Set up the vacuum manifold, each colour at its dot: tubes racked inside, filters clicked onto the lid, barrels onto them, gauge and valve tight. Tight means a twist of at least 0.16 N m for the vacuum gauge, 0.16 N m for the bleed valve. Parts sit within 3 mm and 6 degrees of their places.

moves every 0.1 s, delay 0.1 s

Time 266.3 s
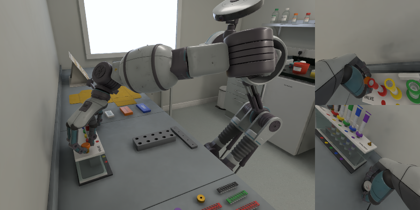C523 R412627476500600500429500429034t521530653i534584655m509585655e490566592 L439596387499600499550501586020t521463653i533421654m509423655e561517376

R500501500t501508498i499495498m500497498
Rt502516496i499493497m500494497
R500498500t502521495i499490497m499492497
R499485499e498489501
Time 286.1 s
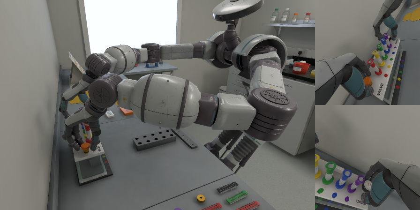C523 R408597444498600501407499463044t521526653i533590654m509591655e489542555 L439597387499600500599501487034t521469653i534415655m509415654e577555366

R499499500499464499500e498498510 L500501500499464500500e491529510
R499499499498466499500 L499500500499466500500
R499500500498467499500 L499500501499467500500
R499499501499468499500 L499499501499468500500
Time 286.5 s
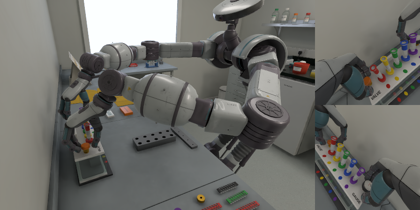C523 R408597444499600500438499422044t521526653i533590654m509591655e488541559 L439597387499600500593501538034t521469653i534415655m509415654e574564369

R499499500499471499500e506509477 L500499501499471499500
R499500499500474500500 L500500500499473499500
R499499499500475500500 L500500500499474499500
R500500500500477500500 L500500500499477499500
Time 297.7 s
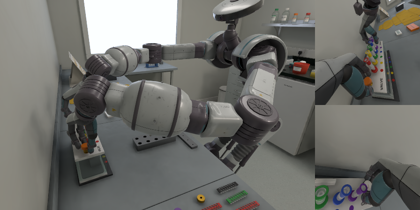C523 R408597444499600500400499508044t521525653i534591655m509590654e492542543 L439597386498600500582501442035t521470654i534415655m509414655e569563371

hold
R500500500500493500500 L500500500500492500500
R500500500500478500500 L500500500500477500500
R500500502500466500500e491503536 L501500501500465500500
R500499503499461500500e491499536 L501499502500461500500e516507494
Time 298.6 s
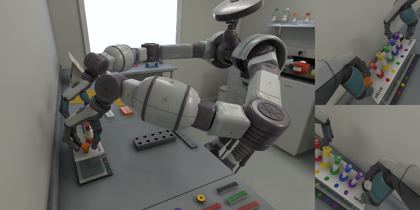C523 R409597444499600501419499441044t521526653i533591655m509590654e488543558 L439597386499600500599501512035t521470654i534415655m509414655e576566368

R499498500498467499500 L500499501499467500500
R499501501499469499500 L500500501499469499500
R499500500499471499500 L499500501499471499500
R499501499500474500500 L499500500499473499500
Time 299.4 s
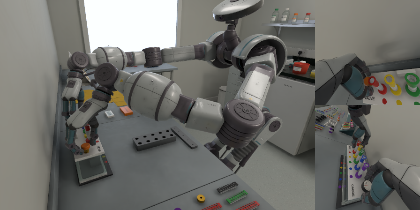C523 R408597444500600498492498400044t521526653i533591655m509590654e493547541 L439597386499600499555501584035t521470654i534415655m509414655e562568376

hold
L501500500500500499500
L500500500
hold
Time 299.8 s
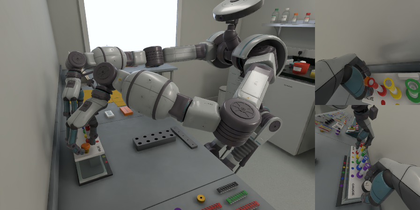C523 R408597444500600499497499400044t521526653i533591655m509590654e494546537 L439596387499600499551502586035t521470654i534415655m509414655e561568377

Rt500504500i500496500m500497500 L500500500t500495500i500504500m500504500
Rt500505500i500494500m500495500 Lt500493500i500506500m500506500
Rt500505500i500494500
Rt500504500i500494500m500495500 Lt500495500i500506500m500506500
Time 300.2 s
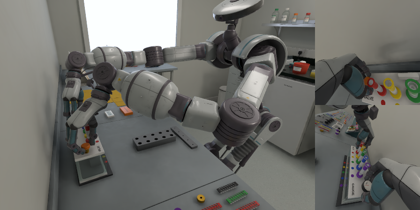C523 R408597444500600499497499400039t522529653i533587655m509587654e494546537 L439596387500600499551501586028t521466654i534418655m509418655e561568377

Rt500504500i500499500m500495500 Lt500499500i500502500m500501500
Rt500501500i500497500m500499500 Lt500494499i499504499m500503499
Rt500507499i500495499m500498499 Lt501489497i499505498m500504498
Rt501512497i499492498m500496498 Lt501485496i499507498m500507497
R499500500500506500500t501509498i499494498m500496498e494499515 L500500500500506500500i499507498
R499500500500515500500t501511498i499492498m500494498 L500500500500516500500t501485496i499509498m499508497
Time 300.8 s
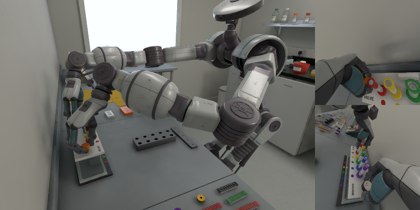C523 R408597444500600499497499400033t522531653i534584655m509584655e494546537 L439597387500600499551501586021t521463653i534421655m509421655e561568377

R500500501500522500500 L500500500500523500500
R501500501500525500500t501512497 L500500500500525500500
R501501501499526500500t502514497i499491498m499493498e492491534 L501500500501526501500
R501501501499529501500 L501500500501529501500e521493487
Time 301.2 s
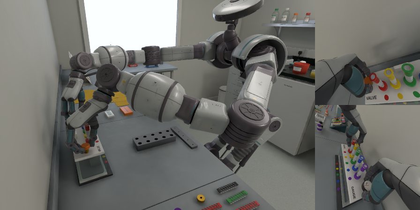C523 R408597444500600500470500405032t521532653i534584655m509584654e490546551 L439597386500600498573501568021t522462653i534422655m508421654e567568373

R501501501500532501500 L501500500501532501500e520489487
R501501500500533500500m500493498e499490510 L500500499501533500500
R500501500500535500500e500504500 L500501499501535500500
R500502500500537500500e501514492 L500501499501538501500
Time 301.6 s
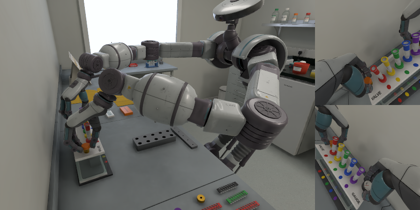C523 R408596444499600500432499427031t521532653i535584655m509584654e488540559 L439597386499600499595501530020t522462653i534422655m508421654e575564369

R500501500500539501500 L500501499501540501500
R500501499501540501500 L499501499501540500500
R500502499501540501500 L499501499501540500500
R500501499501537501500 L499501499501537500500
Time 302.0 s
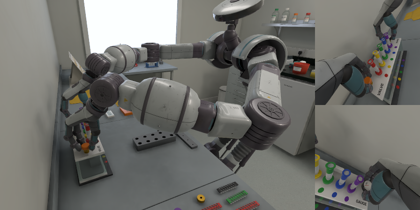C523 R408597444499600499404499474031t521532653i535584655m509584654e489542553 L439597386499600499597501474020t522462653i534422655m508421654e574565369

R499501500501523501500 L499501500501523500500
hold
R500501501t504515497i498491498 L499500501500501500500
hold
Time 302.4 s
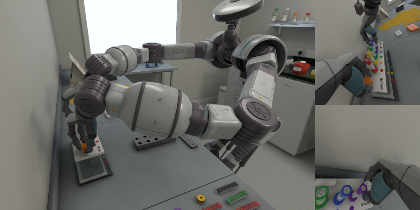C523 R408597443499600500400499508031t521532653i535583655m509583654e492541543 L439597386499600501582502443020t522462653i534422655m508421654e568566372

Rt502510498i499494499m500496499 Lt500490497i499505498m500505498
Rt500503500i500498500m500499500 Lt500497499i500502499m500501499
Rt499500500i501500500m500501500 Lt500501500i500499500m500499500
Rt499499500
Ri500501500m500501500 Li500499500m500499500
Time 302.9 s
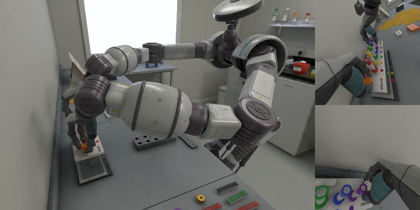C523 R408597444498600500400498508034t522530654i535584655m509584654e492541543 L439597386498600501582502443023t522464654i535421655m508420654e568566372

Rt499499500m500501500 Lt500501500i500499500m500499500
Rt499497500i499504500m500504500 Lt500503500i500496500m500496500
Rt500494499i499507499m500505500 Lt500506500i500494500m500494500
Rt500495499i499505499 Li499495500
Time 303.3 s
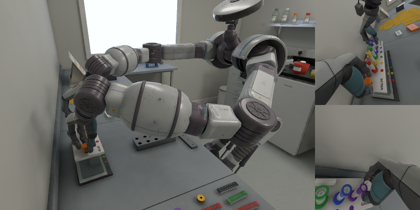C523 R408597444498600500400498508039t521528654i535587655m509587654e492541543 L439597386498600501582502443028t522466654i534418655m508418654e568566372

Rt501498500 Lt500503500m501498500
Rm500501500 Lt500500499
Rt500501500i500499500 Lt500499500
R500500500500497500500t500501500 L500501500500496500500e504496497
R500500500500483499500 L500501500500482500500
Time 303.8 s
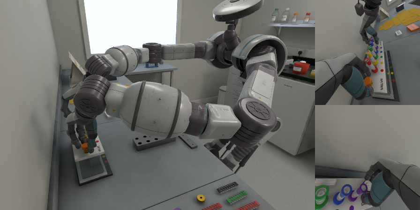C523 R408597444498600500400498508045t521525653i534591654m509590654e492541543 L439597386498600501582502443035t522470653i534414655m509414654e568566372

R500500501500468499500 L501499501500468500500i500501500
R499500503500461500500e491502536 L502499502500462500500e519501491
R499499502499460500500 L501499503500460500500
R499499501499460499500e496500523 L500500501500460500500
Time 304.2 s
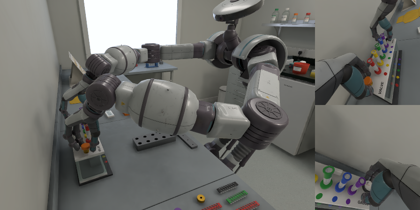C523 R408597443499600501405499470044t521525653i534590654m509590654e489542553 L439597386499600500598501478034t522469654i534415655m509415654e575565368

R500502500499462499500e498496516 L499500501499462500500
R498499501498465500500 L499500501499464500500
R499499500498466499500e501511497 L499499501499466501500
R499500501499468499500 L500500501499467500500
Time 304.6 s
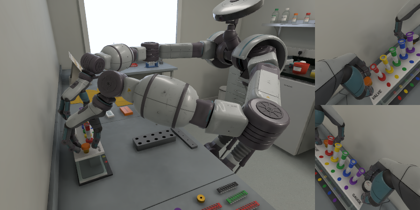C523 R408597444498600500434499425044t521525653i534590654m509590654e488542559 L439597386499600500594501533034t522469654i534415655m509415654e574565369

R499499500499471499500 L500500500499470500500
R499501500500473499500 L499500501499473499500
R498500500500474500500 L499500500499474499500
R499499499500475500500 L499499501499475499500
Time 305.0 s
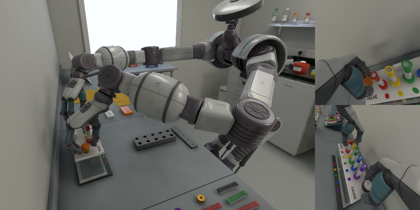C523 R408597444499600499472499404044t521525653i534590654m509590654e490547551 L439597386499600500571501570034t522469654i534415655m509415654e568567373

R500501500500483500500 L500500500499482499500
R502500499500492500500 L500499500499492500500
hold
L501499501
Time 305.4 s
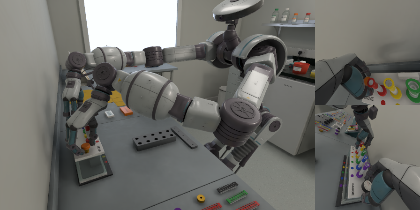C523 R408597444500600498497498400044t521526653i534590654m509590654e494546538 L439597386499600499551501586034t522469654i534415655m509415654e561568377

L501500501500500499500
hold
Rt500502500i500498500m500498500 Lt500496500i500504500m500502500
Rt500505500i500496500m500495500 Lt500494500i500506500m500505500
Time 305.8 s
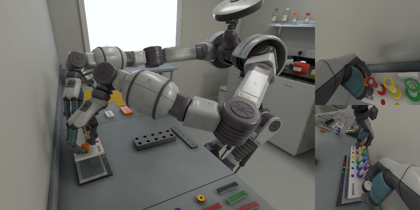C523 R408597444500600498497498400044t521526653i534590654m509590654e494546537 L439597387500600499551501586034t522469654i534415655m509415654e561568377

Lt500494500i500506500
Rt500504500i500496500m500495500 Lt500494500i500506500m500505500
Rt500504500i500496500m500495500 L500500500t500498499i500501499m500505500
Rt500499500i500499500m500499500 Li500503499m500501500
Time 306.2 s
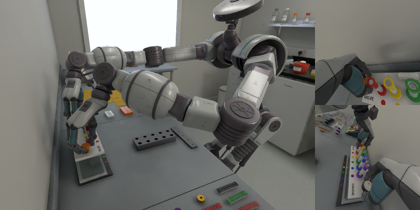C523 R408597444500600498497498400035t521530653i534585654m509585655e494546537 L439597387500600499551501586023t522464654i534420655m509420655e561568377

Rt500503499m500498499 Lt500493498i499506499m500502499
Rt501509498i499497499m500496498 Lt501488497i499508498m499503498
Rt501514497i499494499m500494498 Li499507498
Lm500504498
R499499500500503500500t501513498i499494499m500493498 L500500500500503500500
R499500500501513500500i499493499e491500528 L500500500500512500500t501489497e511495492
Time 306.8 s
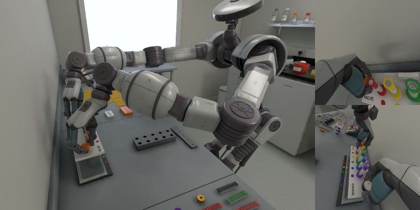C523 R408597444500600498497498400032t522532653i534585654m509584654e494546537 L439597387500600499551501586021t521463653i534421655m509421654e561568377

R500500501501521500500 L500500500500521500500
R501501502500525500500t501513497m499493498 L501499500500525500500t501487497i499507498
R501501501499525500500 L501500500501526501500t501486497i499508498m499505499
R501501500499528500500e494487529 L500500500501528501500t501486496m499506498
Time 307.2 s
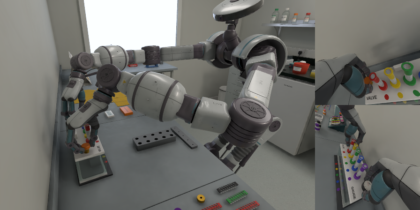C523 R408597444500600499467499405032t521532653i534585655m509584654e490546550 L439597387500600498574501567021t522462653i534421655m509421654e567566373

R501502500500531500500 L500500499501531500500i498509498e520491488
R501502501500532501500e497484513 L500500499501533500500
R501502500500534501500e499498504 L500500499501534501500
R500502500500537500500e501511494 L500500499501537501500
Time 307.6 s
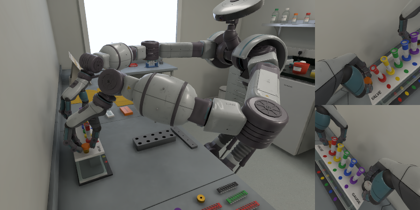C523 R408597444499600499430498429032t521532653i534585655m509584655e488540559 L439597386500600499596501528020t522462653i534422655m508421654e574564369

R500502499501539500500e504519484 L500501499501539500500
R500502499501540500500e505515473 L499501499501540500500
R500502499501540501500 L499500499501540500500
R500502499501539501500 L499500499501539500500
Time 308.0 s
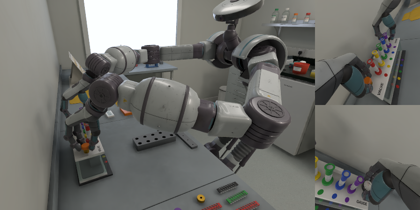C523 R408597444499600499403499477032t521532653i534584655m509584655e489545554 L439597386499600499596501472020t522462653i534422655m508421654e575564368

R499502500502527500500 L499500500501528500500
R499502500502512500500
hold
hold
